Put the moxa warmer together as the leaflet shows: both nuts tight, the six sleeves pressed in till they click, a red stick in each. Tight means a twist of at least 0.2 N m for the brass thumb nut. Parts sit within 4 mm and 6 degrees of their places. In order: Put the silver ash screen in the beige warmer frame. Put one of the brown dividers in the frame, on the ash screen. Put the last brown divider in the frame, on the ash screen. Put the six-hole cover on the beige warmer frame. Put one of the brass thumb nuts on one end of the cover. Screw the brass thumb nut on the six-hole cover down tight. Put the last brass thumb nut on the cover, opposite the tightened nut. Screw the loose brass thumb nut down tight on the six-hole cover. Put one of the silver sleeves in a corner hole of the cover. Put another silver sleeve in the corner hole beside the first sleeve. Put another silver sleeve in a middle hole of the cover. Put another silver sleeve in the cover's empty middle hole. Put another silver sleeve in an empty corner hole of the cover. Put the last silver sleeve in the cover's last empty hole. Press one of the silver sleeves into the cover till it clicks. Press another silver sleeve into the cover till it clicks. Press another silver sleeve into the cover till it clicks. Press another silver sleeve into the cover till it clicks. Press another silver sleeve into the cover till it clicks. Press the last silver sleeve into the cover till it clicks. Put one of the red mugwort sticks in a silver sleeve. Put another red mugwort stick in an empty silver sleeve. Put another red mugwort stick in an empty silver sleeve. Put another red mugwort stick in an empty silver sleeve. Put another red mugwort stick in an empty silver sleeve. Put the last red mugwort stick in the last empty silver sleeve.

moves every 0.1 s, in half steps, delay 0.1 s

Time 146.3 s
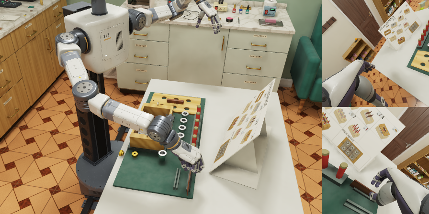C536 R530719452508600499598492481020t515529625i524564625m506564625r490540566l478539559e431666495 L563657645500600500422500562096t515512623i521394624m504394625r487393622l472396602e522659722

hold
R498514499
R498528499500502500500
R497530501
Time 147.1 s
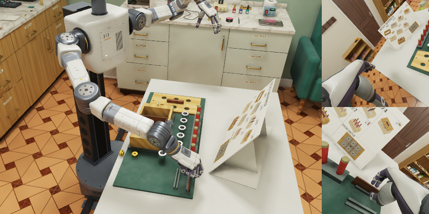C536 R530725452508600499598492480020t515529625i524564625m506564625r490540566l478539559e431669495 L563657645500600500422500562096t515512623i521394624m504394625r487393622l472396602e522659722

Rt500506500i500495500m500495500
hold
Ri500494500m500495500
R500500500t500505500i500494500m500495500
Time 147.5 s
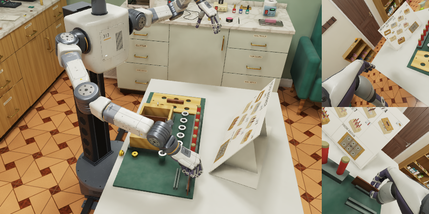C536 R530725452508600499598492480010t515535625i524559626m506560625r490540566l478539559e431669495 L563657645500600500422500562096t515512623i521394624m504394625r487393622l472396602e522659722

Rt500505500i500494500m500495500
Rt500505500i500494500m500495500
Rt500505500i499494500m500495500
Rt500502499i499498499m500499499
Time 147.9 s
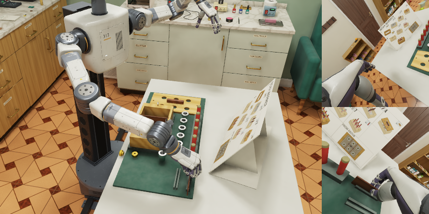C536 R530725452508600499598492480001t515538625i524554626m506555626r490540566l478539559e431669495 L563657645500600500422500562096t515512623i521394624m504394625r487393622l472396602e522659722

Rt500507497i499497498m500498498r500500499
Rt501511496i499495498m500497498r500500497l501500498
R500496500t501513495i499494497m500496498
R500470500t501512496m500495498r500500497l501501497
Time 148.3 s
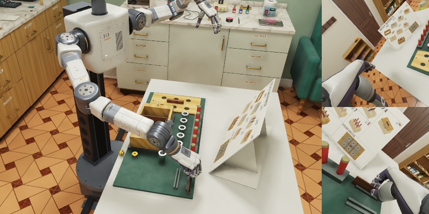C536 R529725452508600499598492480000t515539624i524554626m506555625r490540564l479539558e431669495 L563657645500600500422500562096t515512623i521394624m504394625r487393622l472396602e522659722

R498442503500496500500i498493497r500500497
R489426519498486499500l501500498
R477426538497472501500r500500497l500500498e458468477
R469444549499466502500e453476480
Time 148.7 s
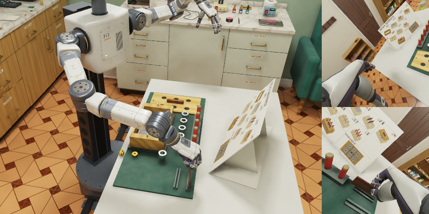C536 R528713455508600498599491487000t515540624i524554625m507555625r490540561l479540555e428665493 L563657645500600500422500562096t515512623i521394624m504394625r487393622l472396602e522659722

R465462556500462500500r500500497l500500498e451490484
R465478556500462500500
R466484554500462500500r500501498l500501498
R469488554498462499500
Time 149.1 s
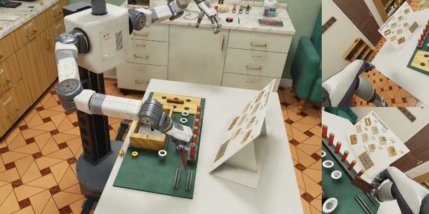C536 R520704468509600499598492518000t515540624i524553625m507555625r490540558l479540553e416662489 L563657645500600500422500563096t515512623i521394624m504394625r487393622l472396602e522659722

R470490552498462499500
R471492550501462498500t502511496r499501499l500501499
R469494549501462498500
R472496549500462500500
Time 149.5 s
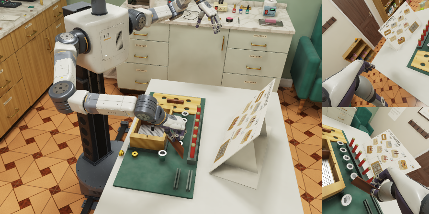C536 R513702479510599500589491545000t515540624i524553625m507555625r490542557l478542552e411664488 L563657645500600500422500562096t515512623i521394624m504394625r487393622l472396602e522659722

R472494549500462500500r500501499l500500499e489496498
R470496548501462498500
R470496548499462497500
R471498550500462500500
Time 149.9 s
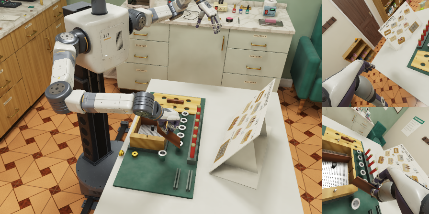C536 R507701489511599502573490568000t515539624i524553625m507555625r490542556l478542551e408664487 L563657645500600500422500562096t515512623i521394624m504394625r487393622l472396602e522659722

R471498550500462500500
R469498549501464498500
R466498554501464498500
R464498558501462498500
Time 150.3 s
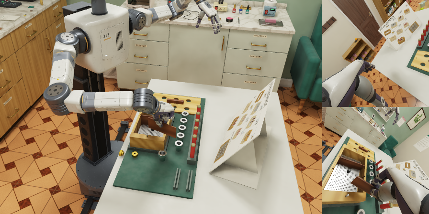C536 R500701500511599505551490585000t515539624i524553625m507555625r490542556l478542551e406666488 L563657645500600500422500563096t515512623i521394624m504394625r487393622l472396602e522659722

R464500560501462498500e491500499
R465502563500466500500
R467502560500472500500
R474510543500480500500
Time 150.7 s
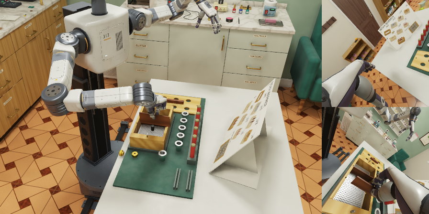C536 R493701514511599508528490595000t515539624i524553625m507555625r490542556l478542551e404666487 L563657645500600500422500562096t515512623i521394624m504394625r487393622l472396602e522659722

R484514523501488498500
R492514512
R496508507502498501500
hold
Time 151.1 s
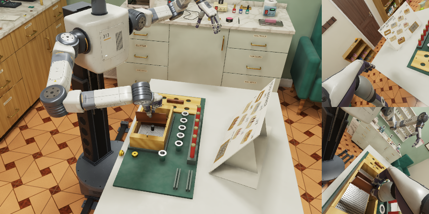C536 R490704517511599509523489597000t515539624i524553625m507555625r490542556l478542551e403668488 L563657645500600500422500562096t515512623i521394624m504394625r487393622l472396602e522659722

hold
R502500501i498494498m499494497r500501500
hold
hold
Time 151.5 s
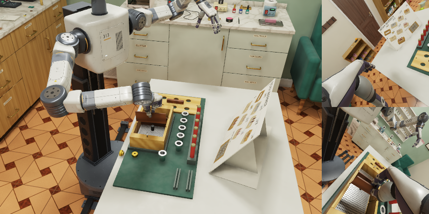C536 R490704518510599509522489597000t515539624i524554626m506554625r490543556l478542551e404668488 L563657645500600500422500562096t515512623i521394624m504394625r487393622l472396602e522659722

R500502500498502496500
R500504500496504495500
R498506499495504497500
R500508500
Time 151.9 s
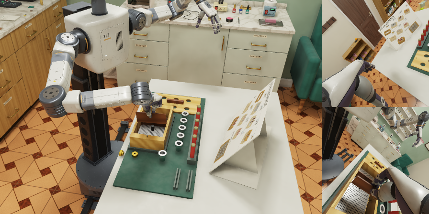C536 R490704518513599507524490597000t515539624i524554626m506554625r490543556l478542551e402668487 L563657645500600500422500562096t515512623i521394624m504394625r487393622l472396602e522659722

R500508500498502499500
hold
hold
hold
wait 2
